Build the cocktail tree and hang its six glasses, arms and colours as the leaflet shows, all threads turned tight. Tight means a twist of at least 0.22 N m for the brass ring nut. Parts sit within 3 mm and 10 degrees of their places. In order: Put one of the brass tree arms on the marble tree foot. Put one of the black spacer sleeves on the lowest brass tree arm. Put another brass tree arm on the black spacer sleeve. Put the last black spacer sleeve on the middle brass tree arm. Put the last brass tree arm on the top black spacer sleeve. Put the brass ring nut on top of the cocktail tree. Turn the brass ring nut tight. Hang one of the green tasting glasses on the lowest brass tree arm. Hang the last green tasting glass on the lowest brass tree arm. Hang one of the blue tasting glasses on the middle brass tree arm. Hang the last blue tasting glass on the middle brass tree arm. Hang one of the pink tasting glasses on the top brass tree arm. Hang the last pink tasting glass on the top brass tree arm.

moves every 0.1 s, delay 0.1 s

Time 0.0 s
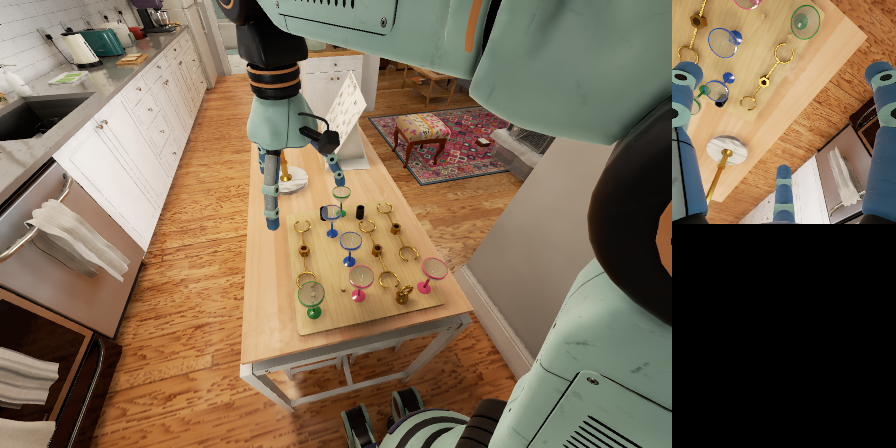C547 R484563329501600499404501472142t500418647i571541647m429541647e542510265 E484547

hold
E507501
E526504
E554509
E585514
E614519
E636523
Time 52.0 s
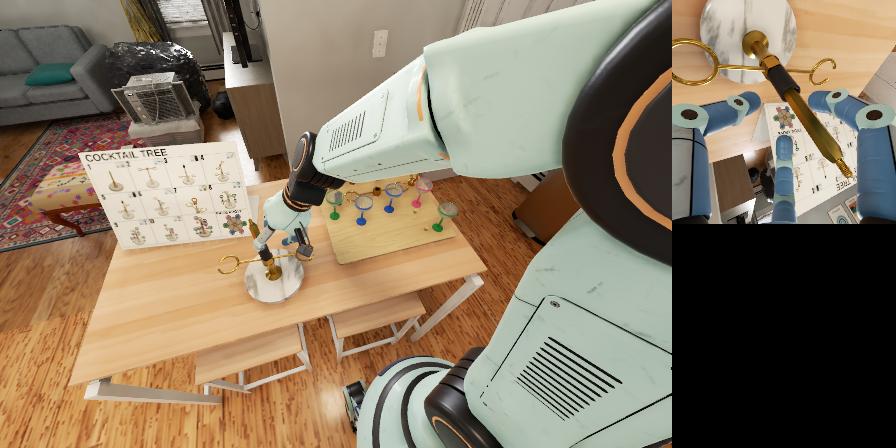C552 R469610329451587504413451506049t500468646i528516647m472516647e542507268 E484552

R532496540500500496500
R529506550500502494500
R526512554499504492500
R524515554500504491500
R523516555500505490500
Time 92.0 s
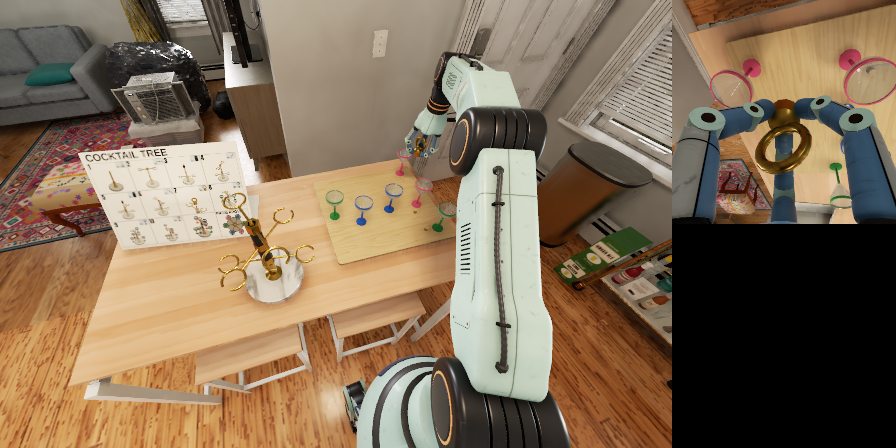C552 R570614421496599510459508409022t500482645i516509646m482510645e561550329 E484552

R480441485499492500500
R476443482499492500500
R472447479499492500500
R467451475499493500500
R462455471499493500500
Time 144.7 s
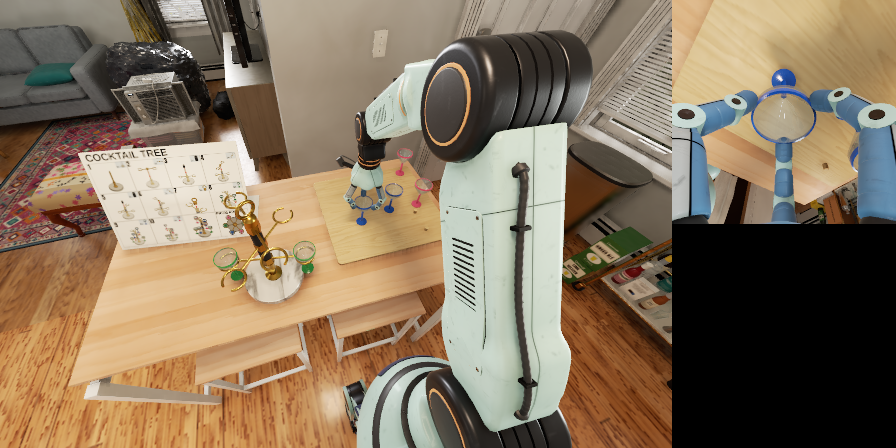C552 R524637378501600500590499544053t500466646i530517646m470517646e539526307 E484552

R500489500
R499476499
R495461494
R489449488
R484444482
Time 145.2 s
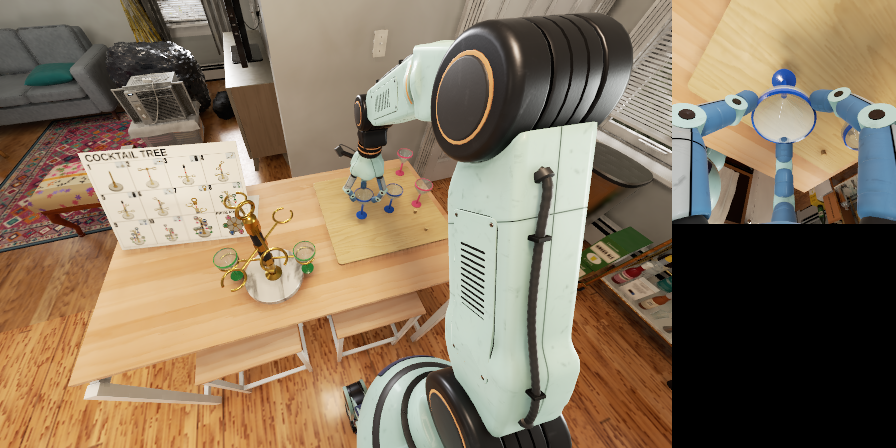C552 R521621375500600501590499544053t500466646i530517646m470517646e539520299 E484552

R480445477499499500500
R476447473
R473450470
R470455467499499500500
R467459463
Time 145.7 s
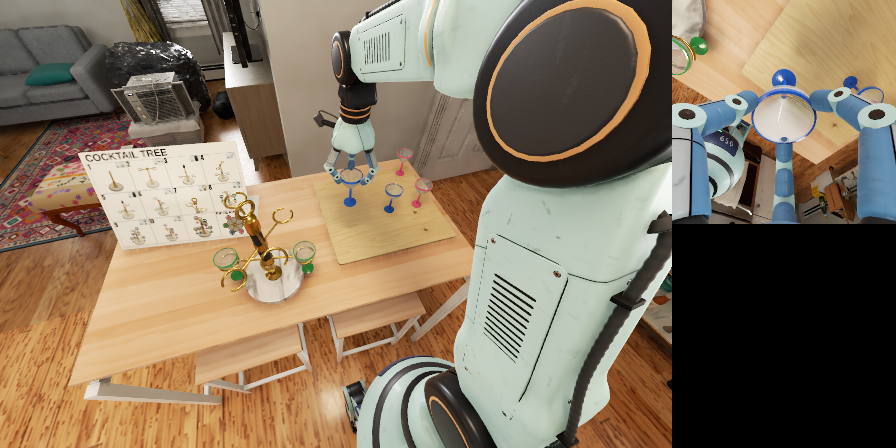C552 R508593361501600500589499546053t500466646i530517646m470517646e540512281 E484552

R464465460499498501500
R461471457
R459475456499498501500
R458477456
R458480456499498500500i485493495m515491495
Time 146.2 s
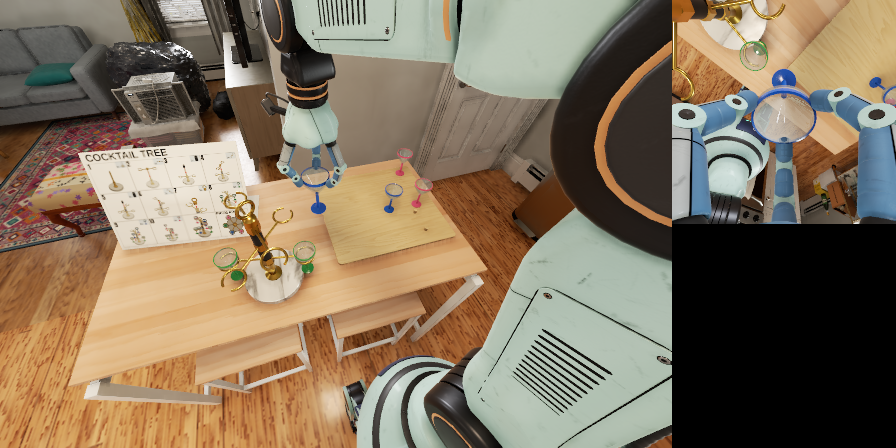C552 R487577338500600501588500548053t500466646i530517646m470517646e541508269 E484552

R456482455499498500500
R453486457499498501500
R451493459499497501500
R450507463499497501500
R451521469499496501500
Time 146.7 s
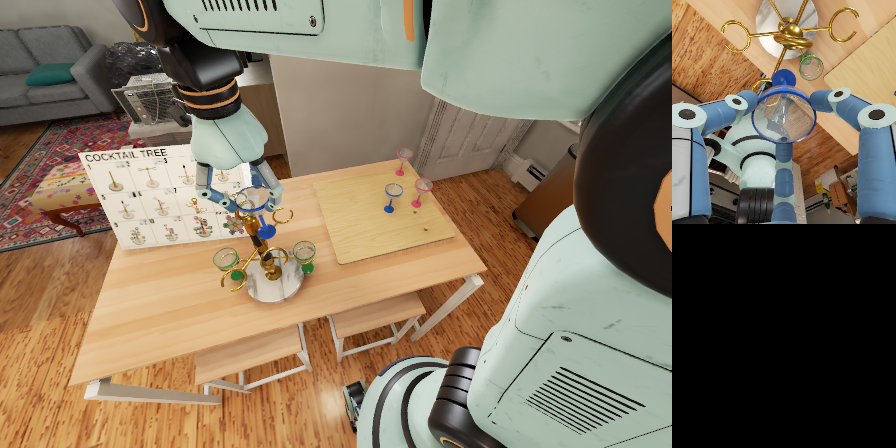C552 R462572315500600501585499553053t500466646i530517646m470517646e535508267 E484552

R458536475499496501500
R469545481499496501500
R480540487499497501500
R488528492499498501500
R494515496
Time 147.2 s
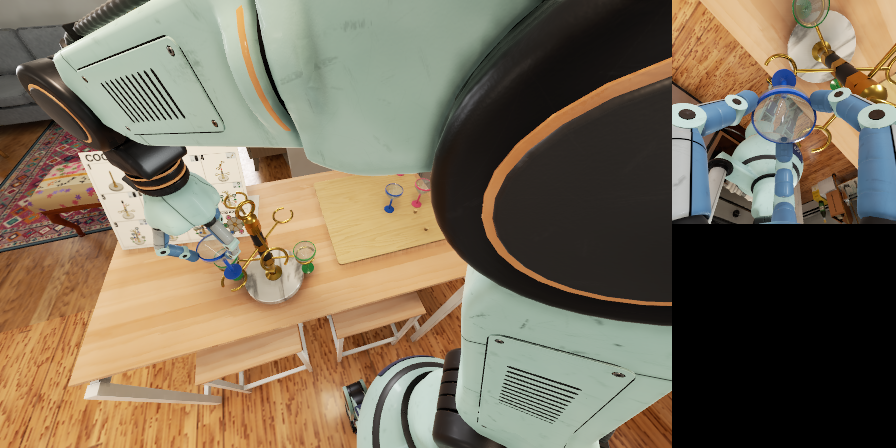C552 R447591305500600500582500558053t500466646i530517646m470517646e525511269 E484552

R498505499500499500500
hold
hold
R501505500501500502500
R502509500501500503500
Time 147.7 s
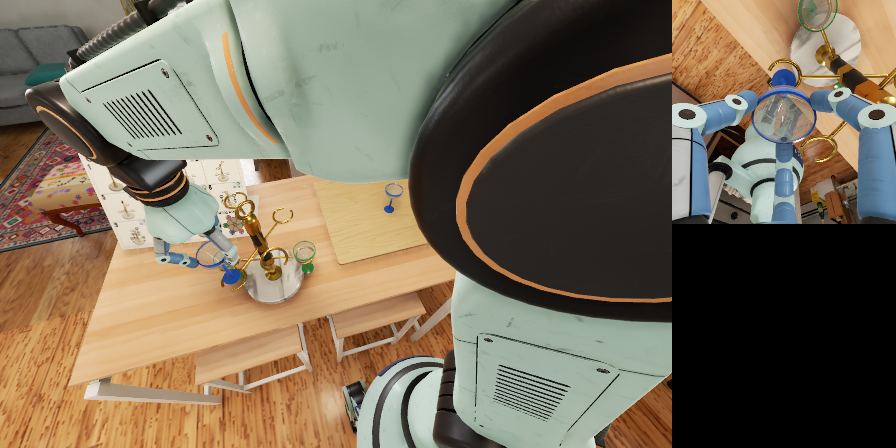C552 R447593305499600500581501558053t500466646i530517646m470517646e525511269 E484552

R502512500501500502500
R501516500
R500523500
R499530500
R500532500
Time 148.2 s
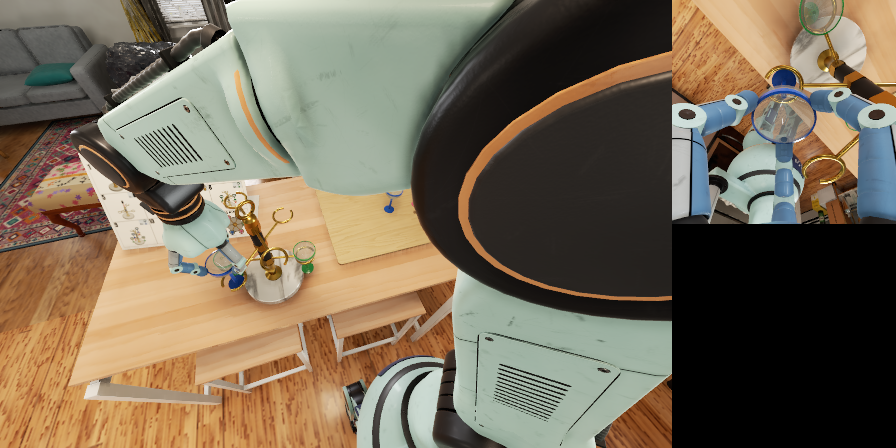C552 R447604305498600501581501558053t500466646i530517646m470517646e523512270 E484552

R500530500
R500522500
R500515500
R501508500
hold
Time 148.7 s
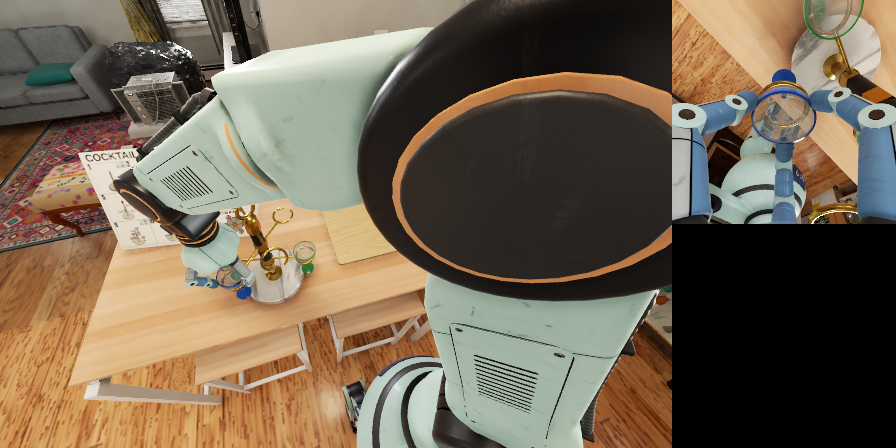C552 R447615305497600501581502558053t500466646i529517646m470517646e520513272 E484552

hold
R500500500t500506498i492497498m508496498
Rt500501500i499500500m500500501
Rt500498500i502501500m498501500
Rt500496500i503502500m497502500
Rt500492500i507504500m493504500
Rt500492500i507504500
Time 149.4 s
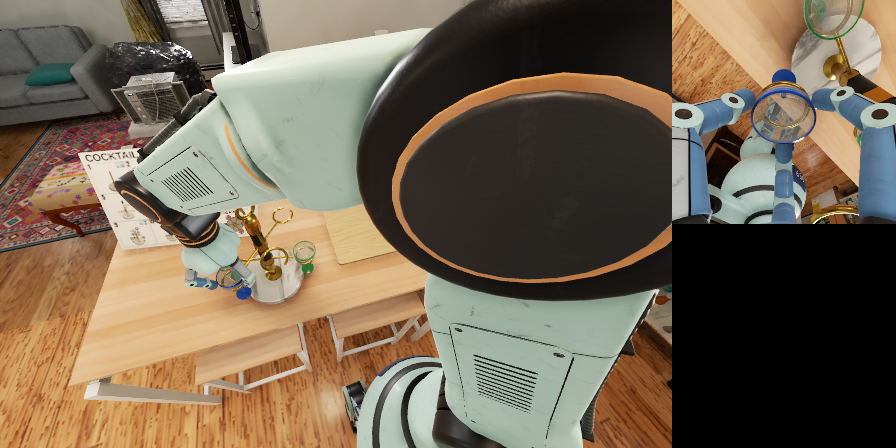C552 R447615305497600501581501558062t500461646i533519646m466519647e520513272 E484552

Rt500495500i505503500
R500498500t500497500i504502500m497502500
R500490500t500498500
R500479501
R499464506500495500500
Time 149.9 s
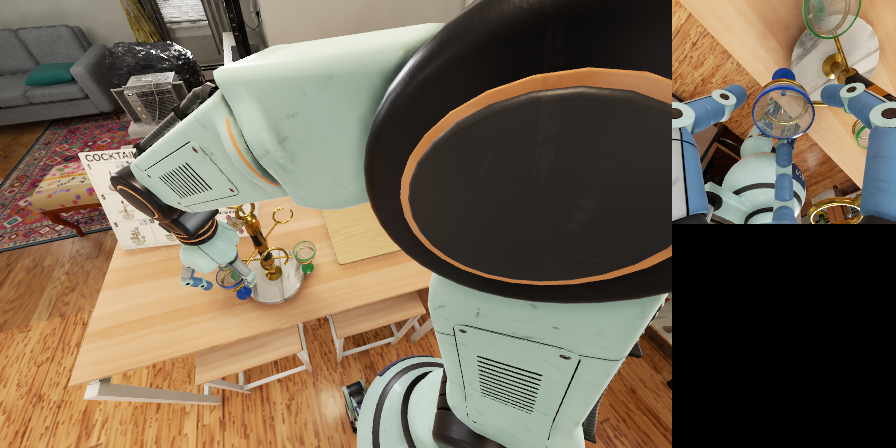C552 R447610305497600501581502558074t500455646i539522646m461522647e522513271 E484552

R499454513500489500500
R505454523501478500500
R513461530501467499500
R522471535501462499500
R530480538501463499500
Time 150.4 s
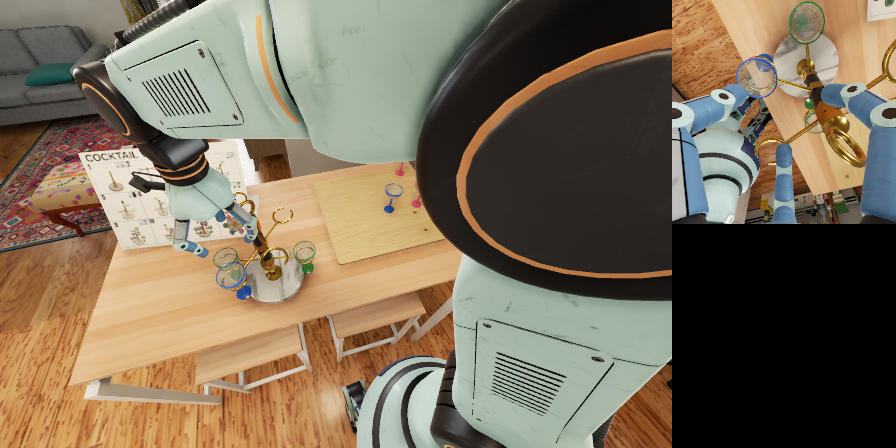C552 R452589318497600500546501589075t500454646i540522646m461523647e527511272 E484552

R537488540501470499500
R542495542501479498500
R545503540
R547509538501501499500
R548514535501507499500
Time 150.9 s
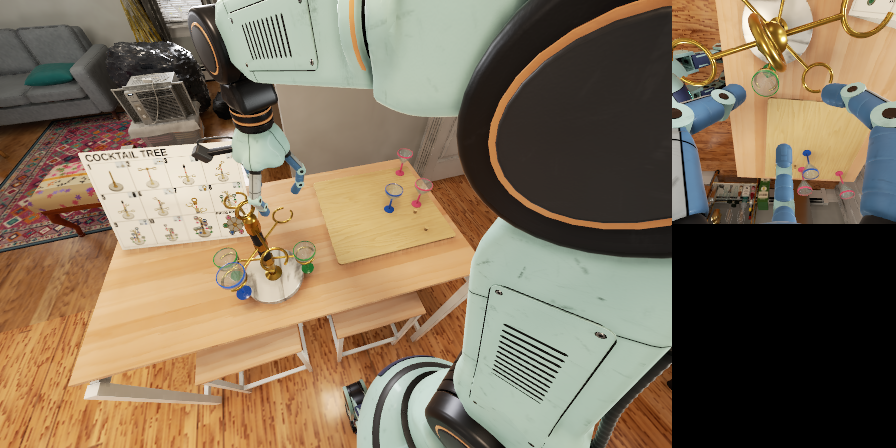C552 R473587338498600500516501599075t500454646i540522646m461523647e532511275 E484552

R548517532500511499500
R548519531500514499500
R549521531500515499500
R548522531501515499500
R548523531501515499500
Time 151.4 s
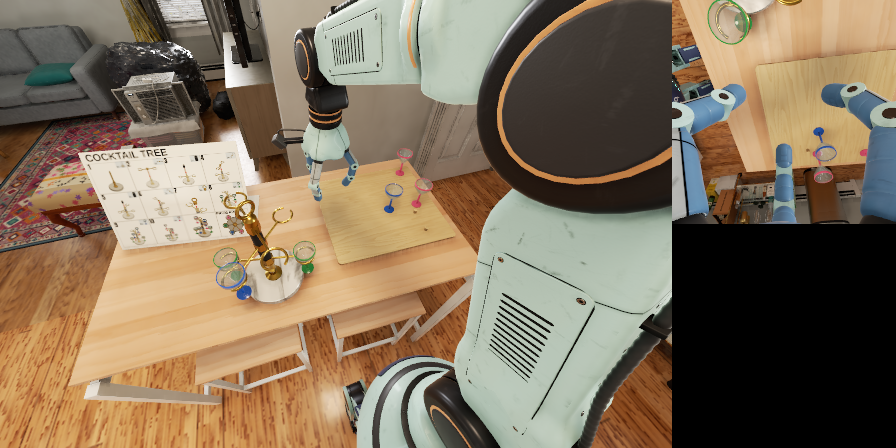C552 R502598357498600500541501591075t500454646i540522646m461523647e538512281 E484552

R547524531500515499500
R546525532500516498500
R545526533500516498500
R544528533501515499500
R544529532501514499500
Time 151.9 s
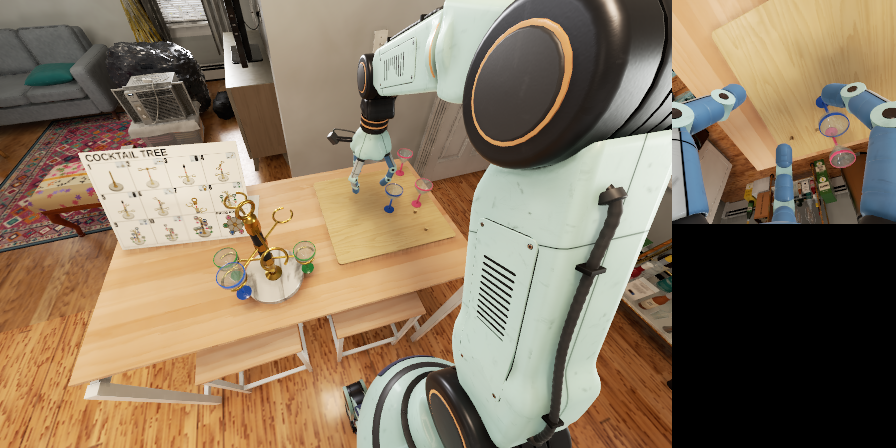C552 R527611375499600499565501576075t500454646i540522646m461523647e542518295 E484552

R543529532501514499500
R541528531501513500500
R538526529501511500500
R530521522501508499500
R519514514501506499500
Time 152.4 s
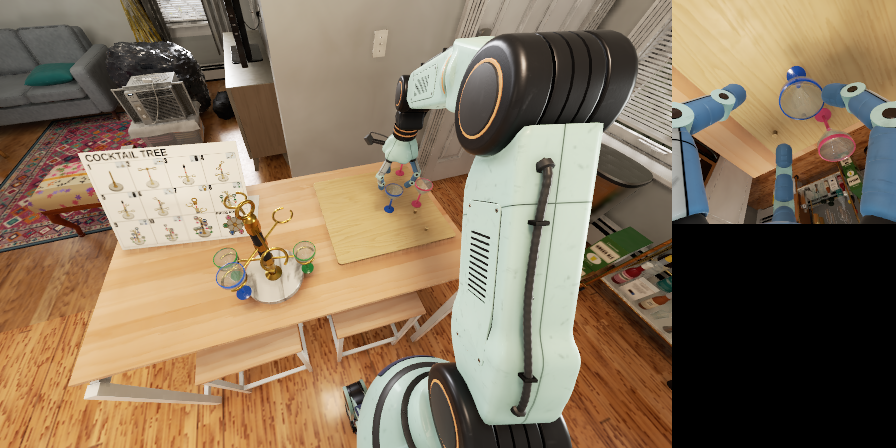C552 R546624389499600500579501561075t500454646i540522646m461523647e548526308 E484552

R508507507
R502502502
hold
hold
R498507501
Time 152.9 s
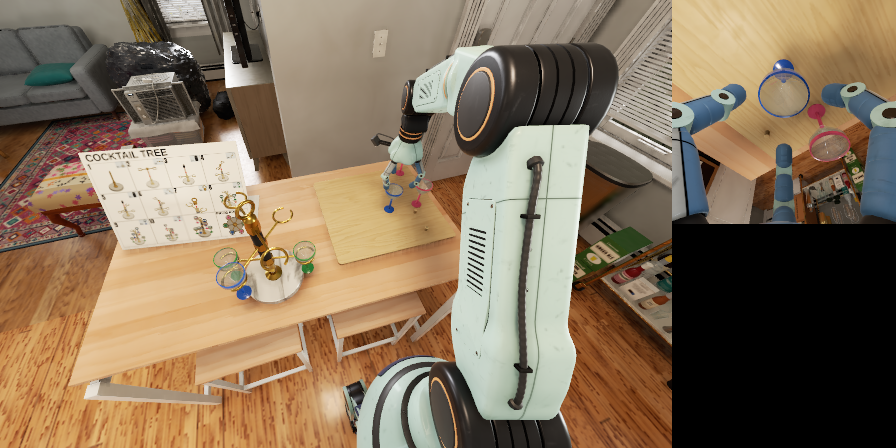C552 R550627392500600500581500559075t500454646i540522646m461523647e550529312 E484552

R497514501
R498518501
R499518501
R500515500
R500511500
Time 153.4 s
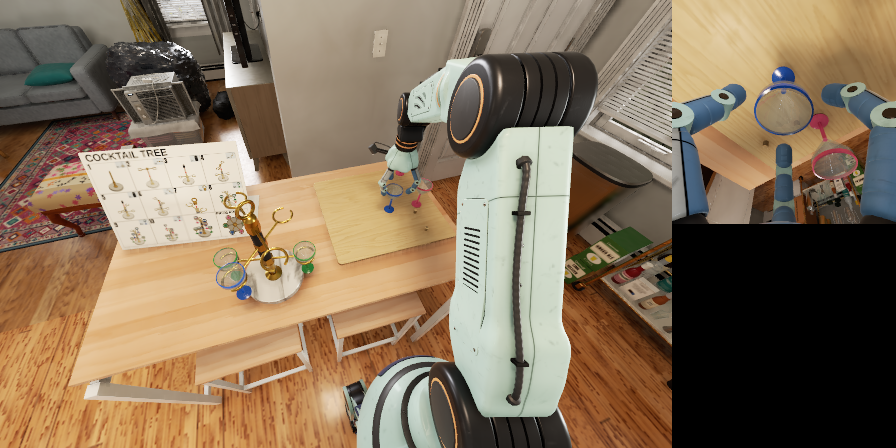C552 R549635392500600500581500559075t500454646i540522646m461523647e549532314 E484552

R500506500
hold
hold
Rt500506500i495498500m505497500
Rt500512500i490495500m510494500
Rt500512500i490495500m511494500
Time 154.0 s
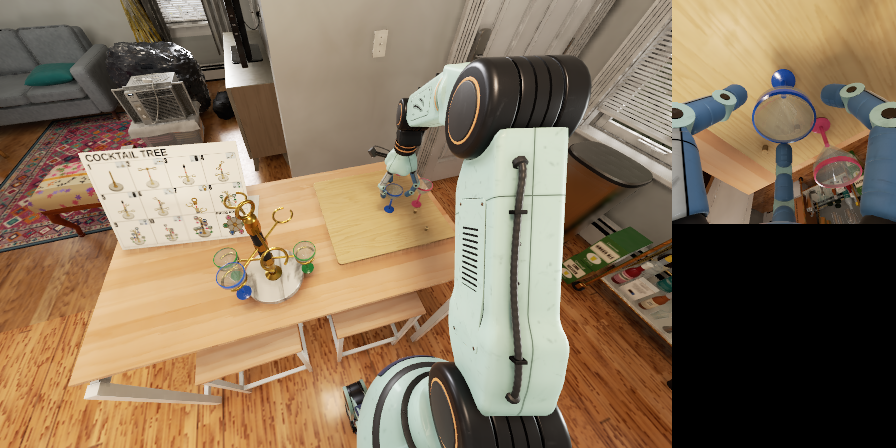C552 R549637392500600500581500559065t500460647i536521646m465520647e549533315 E484552

Rt500501500i498499500m502499499
Rt500505499i493496499m507496498
Rt500510498i488493497m512493496
Rt500514496i484491495m516490495
Rm515491495
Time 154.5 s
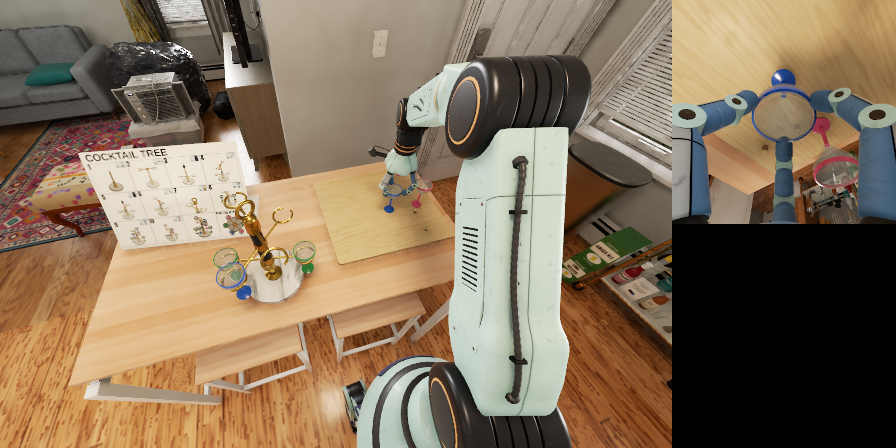C552 R549637392500600500581500559051t500466646i529517646m471517646e549533315 E484552

hold
hold
R500491500i486491495
R499480499499499500500
R491467495499496500500
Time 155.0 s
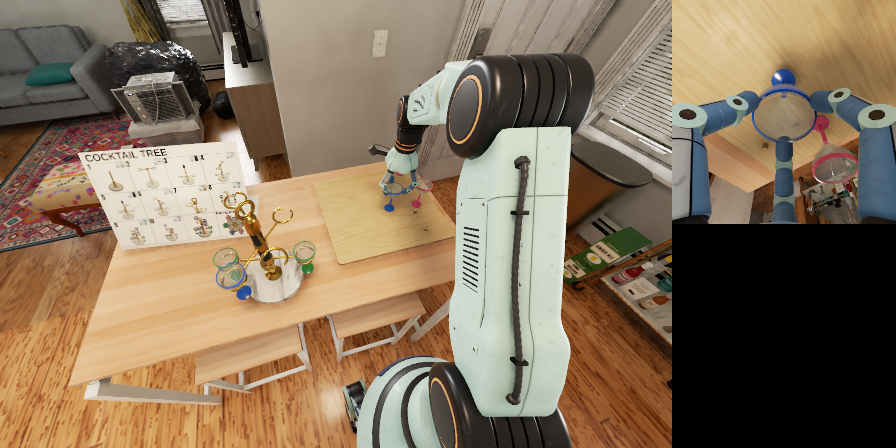C552 R549633392500600500581500559051t500467646i529517646m472517646e549531314 E484552

R481458490500493500500
R469458484500490499500
R459464479500486499500
R454469477500484500500
R453472476499483500500
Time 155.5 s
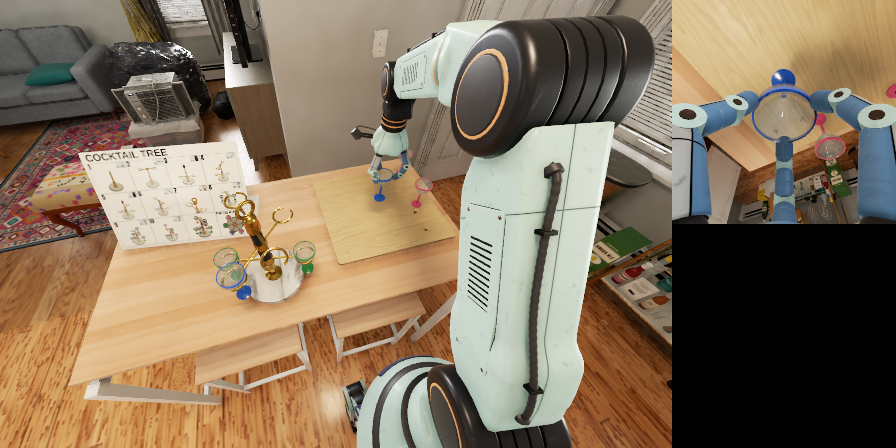C552 R531612383501600501566499575051t500467646i529517646m472517646e543521301 E484552

R452473476499483500500
R451475475499483501500
R451476475499483501500
R451476475499483500500
R450477475499482500500
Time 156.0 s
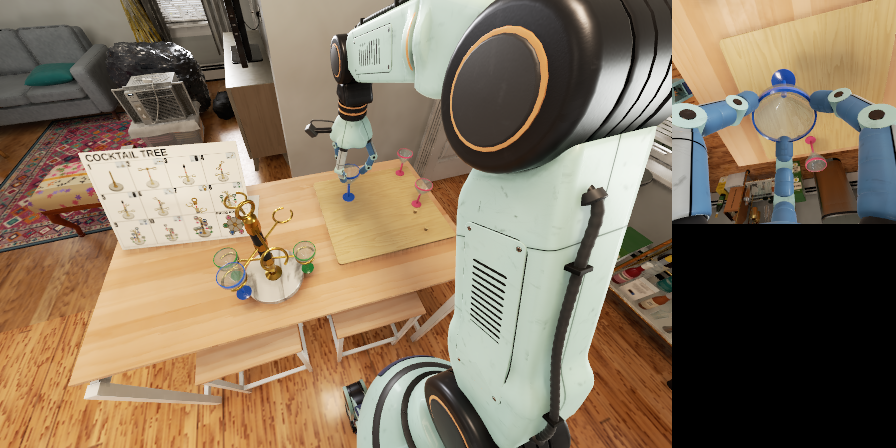C552 R505598370501600500539499592051t500467646i529517646m472517646e536516290 E484552

R450479475499482500500
R449480475500482501500
R449483475500482501500
R451492476499481500500
R455502478499482500500
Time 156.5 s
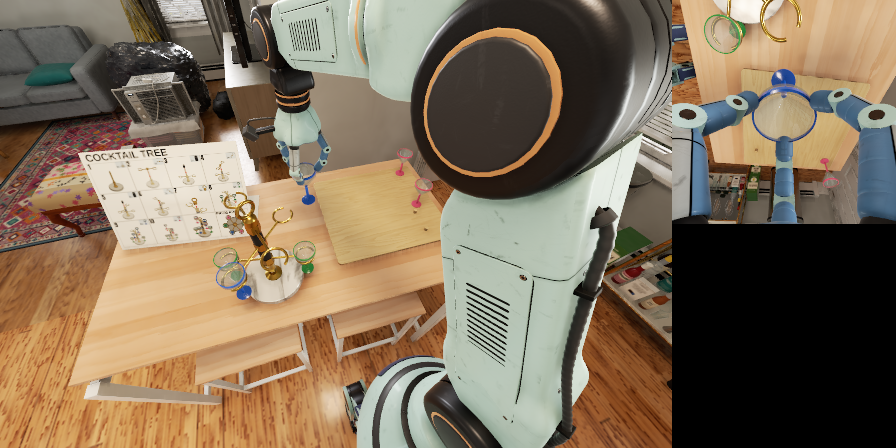C552 R478589356501600500505500600051t500467646i529517646m472517646e528516286 E484552

R467508484499486501500
R480509490500491501500
R491506496500495501500
hold
hold
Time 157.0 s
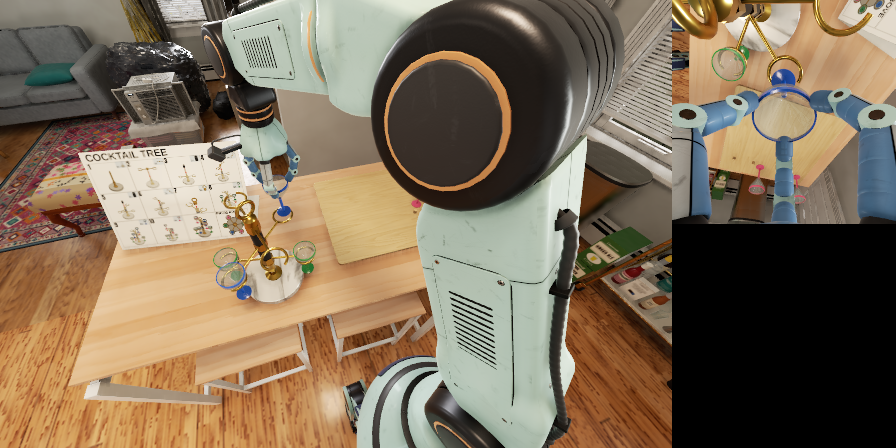C552 R467593351501600500489500599051t500467646i529517646m472517646e524517286 E484552

hold
R498504499
R495508498
R496512499
R499517500
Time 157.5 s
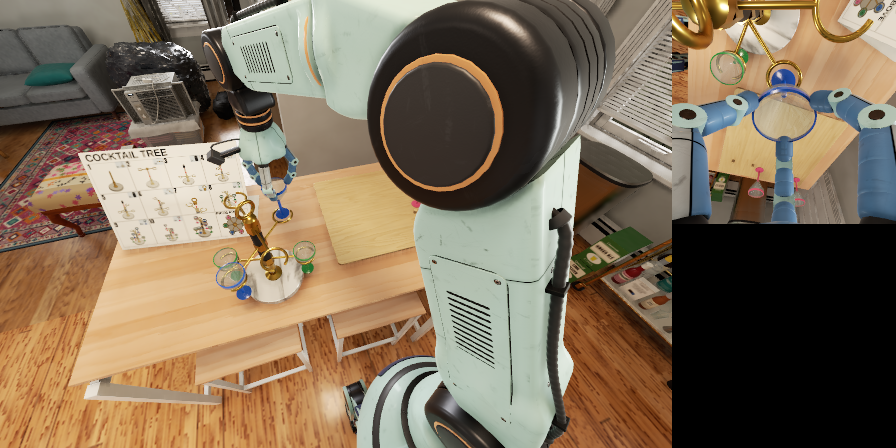C552 R466596350501600500489500599051t500467646i529517646m472517646e523518286 E484552

R502524501500500501500
R503529501499500503500
R503531501499500503500
R502529501499500503500
R501523500
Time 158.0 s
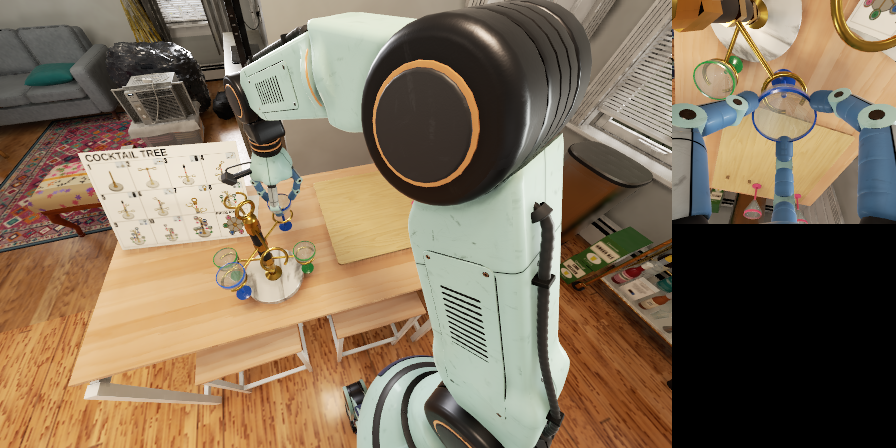C552 R467611351497600498489501599051t500467646i529517646m472517646e523519289 E484552

R500515500
R500507500
Rt500511497i485492495m514492495
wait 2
Rt500506499i492496498m507496498
R500501500t500501500i500500501m500500501
Rt500498500i502501500m498501500
Rt500496500i503502500m497502500
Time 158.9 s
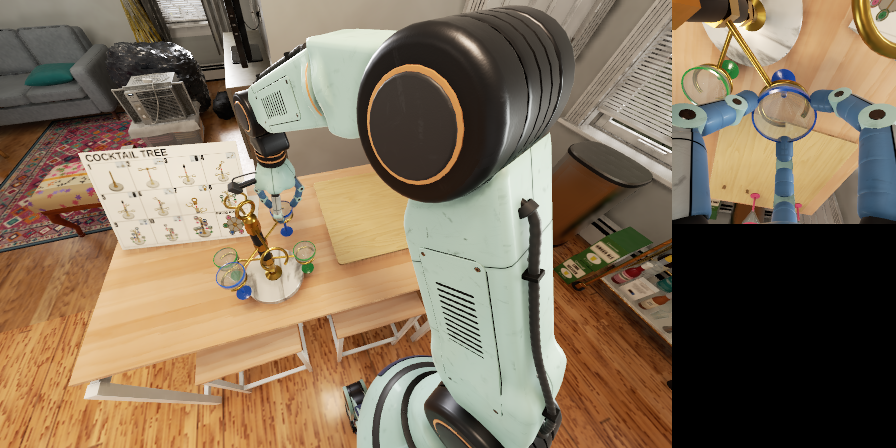C552 R467615351496600498489501599053t500466647i531517647m471517646e522520290 E484552

Rt500491500i507504500m492504500
R500499500i507504500m492504500
Ri504503500
R500498500t500496500i503502500m495502500
R500490500
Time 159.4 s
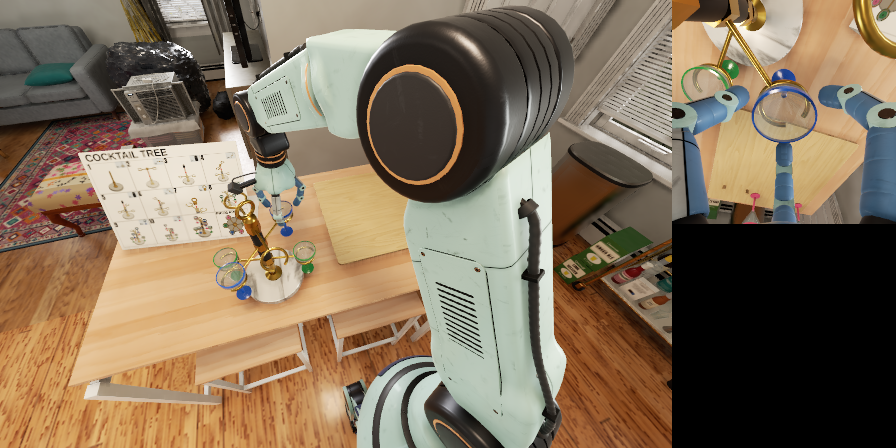C552 R467615351496600498489501599071t500457646i538522646m463522646e522520290 E484552

R502480500i502501500
R512475504500501500500
R524476511
R540485518500501500500
R552497523500501499500
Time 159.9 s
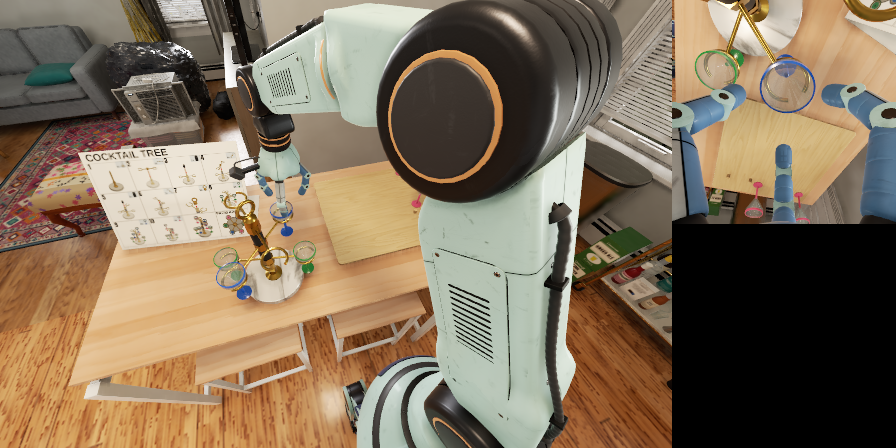C552 R472605353496600499490501599075t500454646i539523646m461522646e526517288 E484552

R556506525
R557510525
R557513525501500498500
R556514525
R556515525501500498500
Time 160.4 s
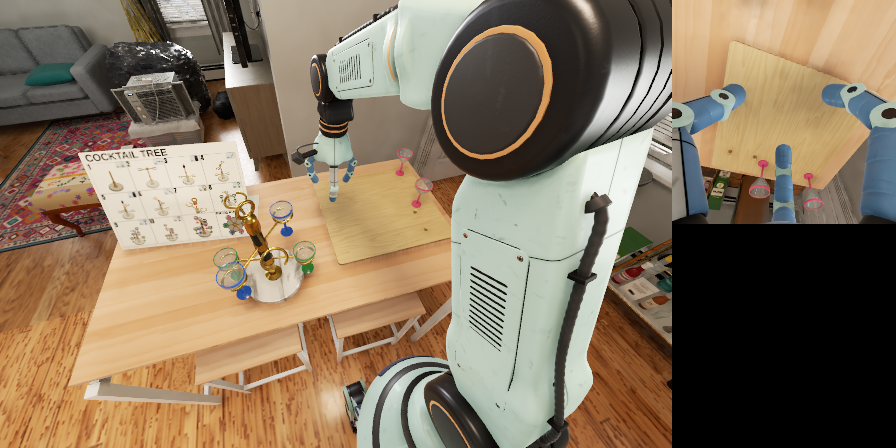C552 R505608368497600499491501600075t500454646i539523646m460522646e537517292 E484552

R556514525501500498500
R556514525501500498500
R556515524501500498500
R556515524
R556515525501500498500
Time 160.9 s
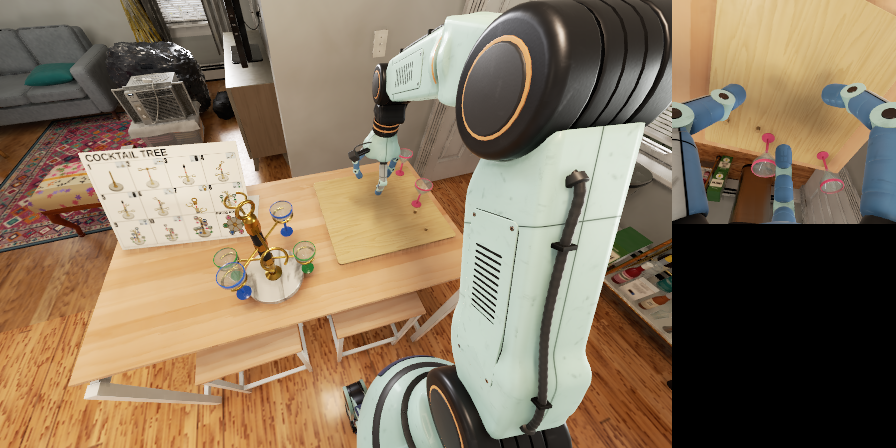C552 R536616381498600500491500600075t500454646i539523646m460522646e546521302 E484552

R556515525
R556515525
R555515524
R551514522501499499500
R539511517
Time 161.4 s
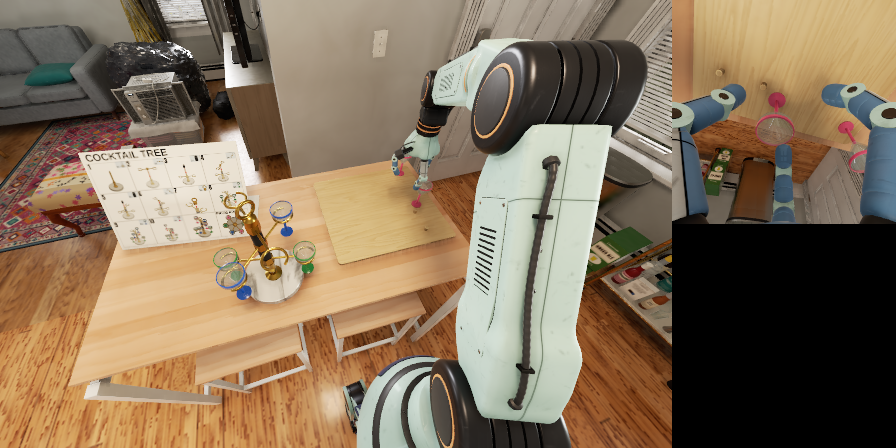C552 R566624394499600500490500600075t500454646i539523646m460522646e557532314 E484552

R525507512
R512503506
hold
R500500500
hold
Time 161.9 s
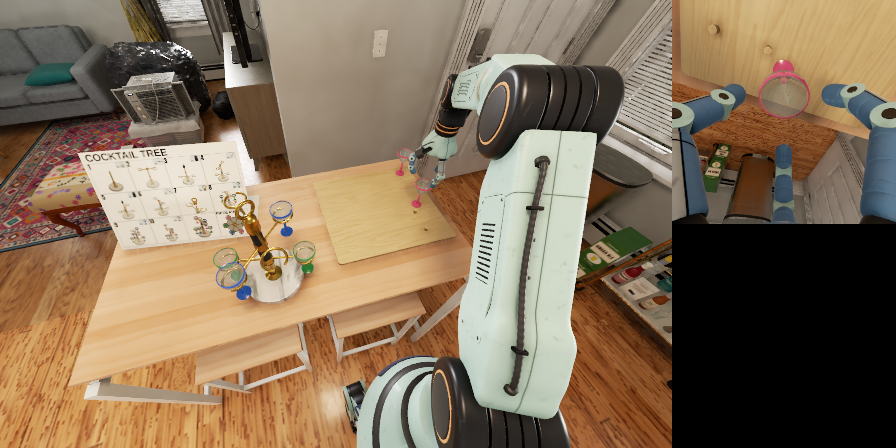C552 R575627399500600501490499599075t500454646i539523646m460522646e561535317 E484552

R500501500
R499507500499500500500
R499514500
R500518501
R500518501
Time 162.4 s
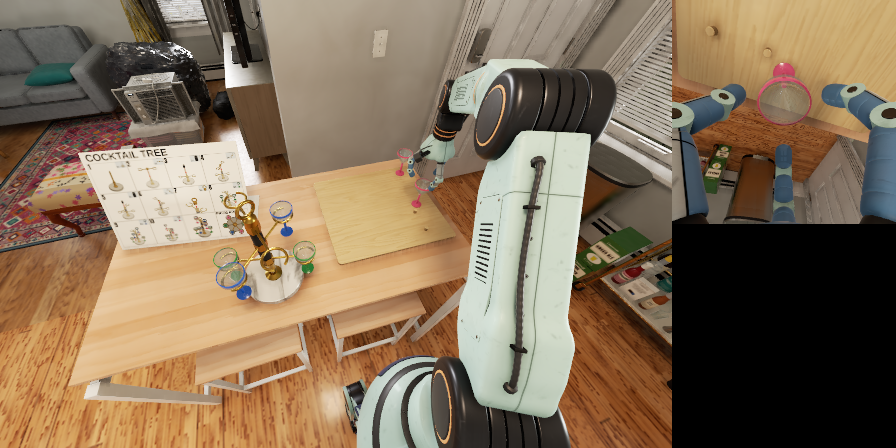C552 R575632399500600500490500599075t500454646i539523646m460522646e561537319 E484552

R500515500
R500512500
R500507500
hold
hold
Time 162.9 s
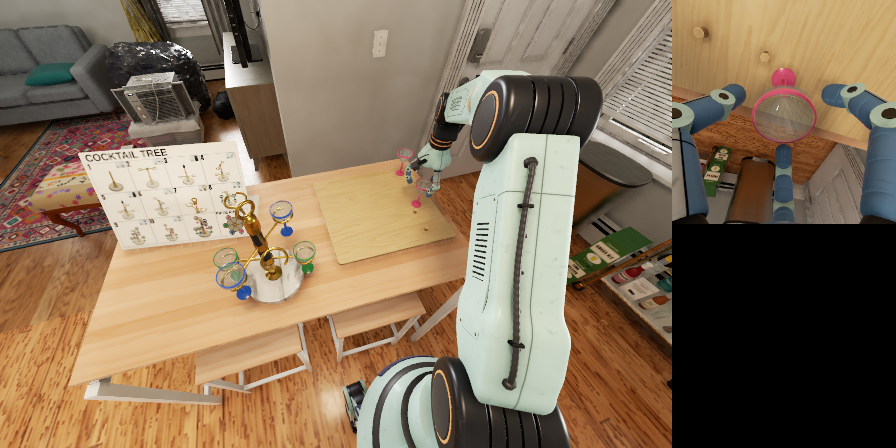C552 R575637399500600500490500599075t500454646i539523646m460522646e561539321 E484552

hold
R500501500t500512500i490494500m510495500
hold
R501501500t500512500i490494500m510494500
Rt500503499i496498499m504498499
Rt500506498i492495498m508495498
Rt500510496i486492495m514492495
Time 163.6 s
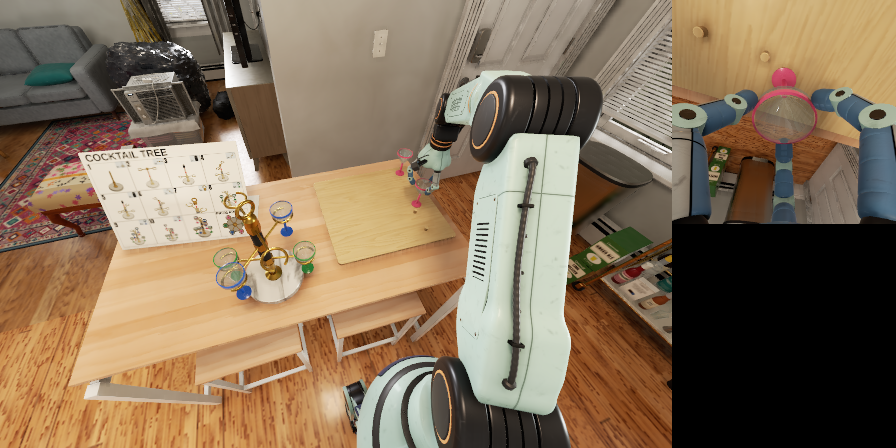C552 R576638399500600500490500599055t500465647i531518647m469518646e561539321 E484552

Rt500512497i485491495m515491495
Ri485492495
hold
hold
R500489500
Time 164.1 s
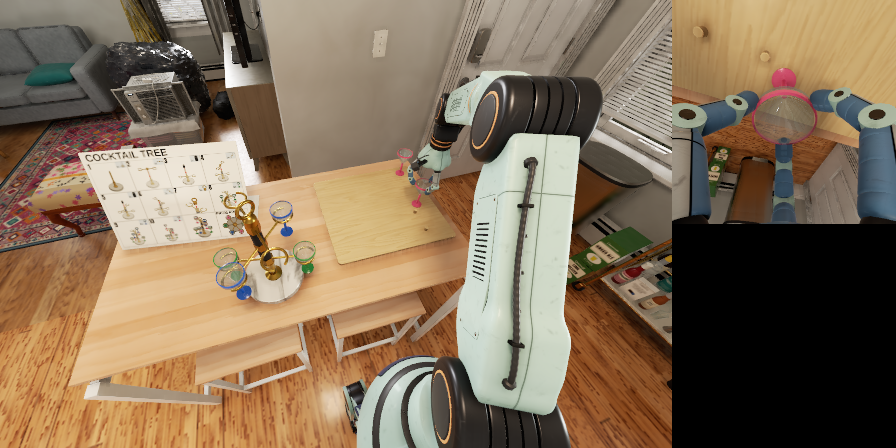C552 R576638399500600500490500599053t500466646i530517646m470517646e561539321 E484552

R498476499
R492461493
R484451486
R476449478
R469451473
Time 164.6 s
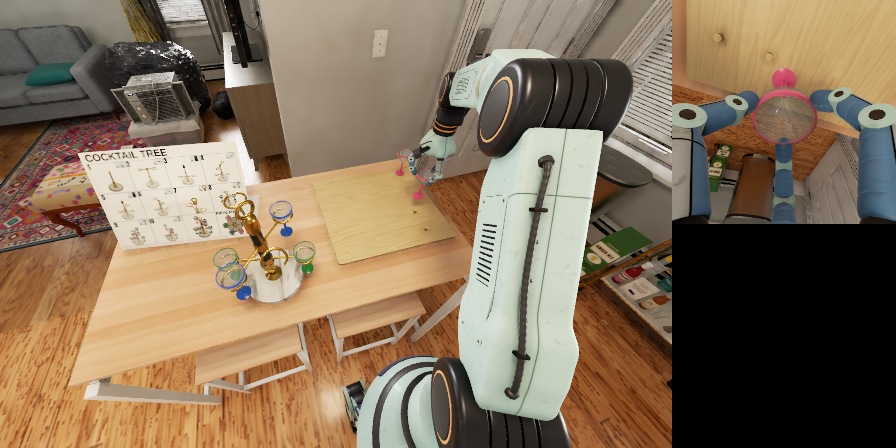C552 R571619395500600500490500599053t500467646i530517646m470517646e557528310 E484552

R465455470
R462459467499501500500
R460464465
R457468463
R455473461
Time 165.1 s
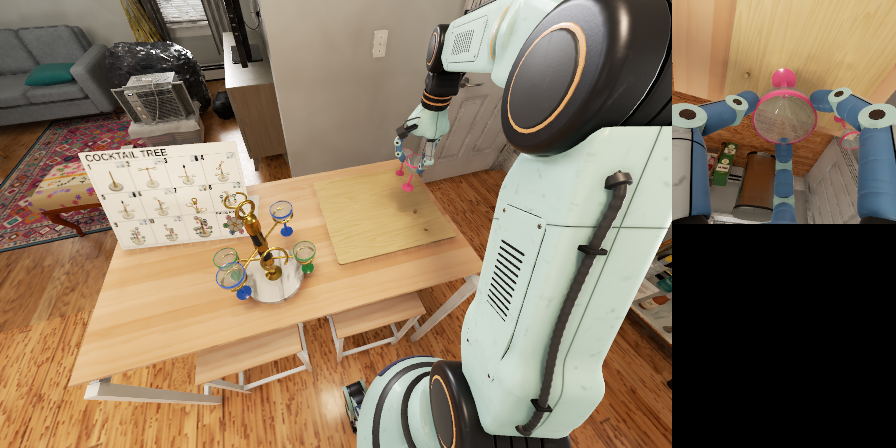C552 R551597377501600500491500600053t500467646i530517646m470517646e549514290 E484552

R454476460
R454478460
R453479460
R453480460
R452480459
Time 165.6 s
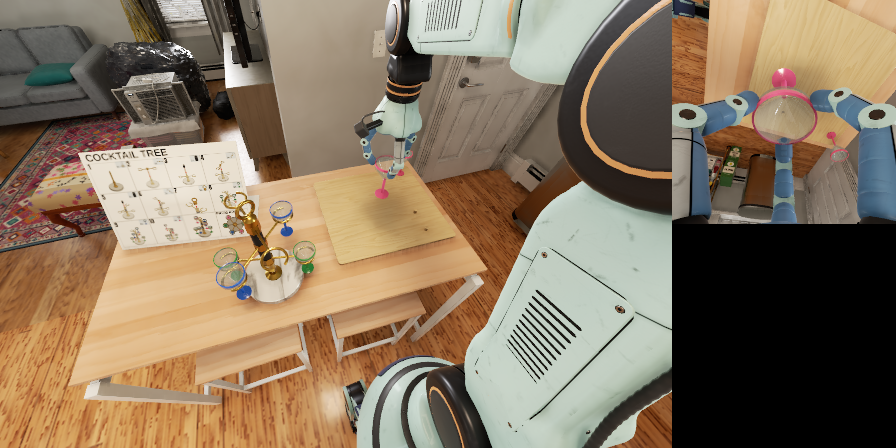C552 R526584356501600501490500600053t500467646i530517646m470517646e546507270 E484552

R453482459
R452483459
R452484458
R452485459
R451488458
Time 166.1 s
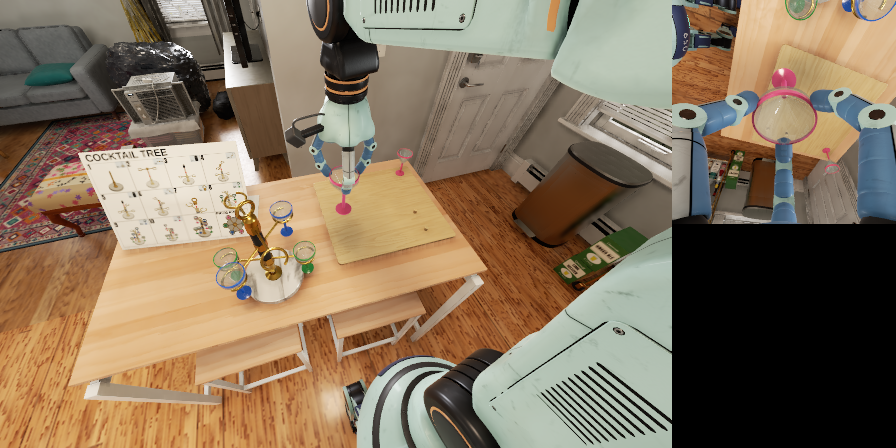C552 R501574333502600501490499600053t500467646i530517646m470517646e548506260 E484552

R451492458
R452499459499499502500
R456506461
R467510470
R478510480
